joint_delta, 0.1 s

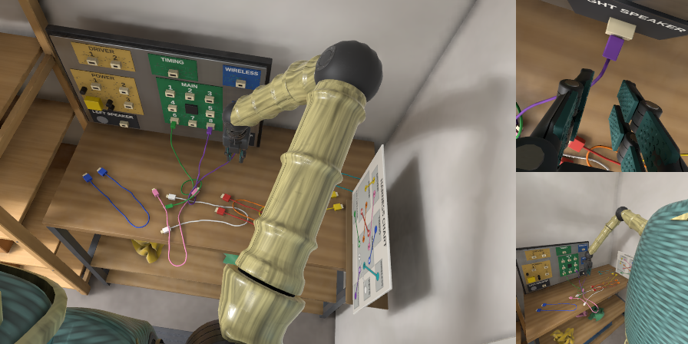R joints 117 34 16 100 -75 -30 65, 747 -376 863, 12 -4 -99, -34 -94 0, 30. Torso joints 761. Camera 34 -214 1954, 49 -17 -85, -21 -98 8

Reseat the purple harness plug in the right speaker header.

R487497507482509494483500
